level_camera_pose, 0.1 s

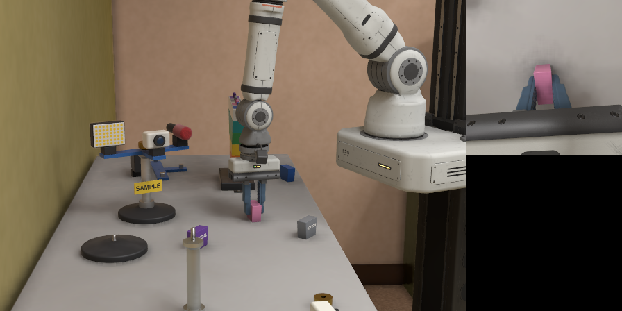R 49 506 1645, 0 100 0, -97 0 -25, 21. Base. Camera 533, 0 22 97, 100 0 0
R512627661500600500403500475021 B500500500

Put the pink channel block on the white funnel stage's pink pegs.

R512626661500600500403500475001
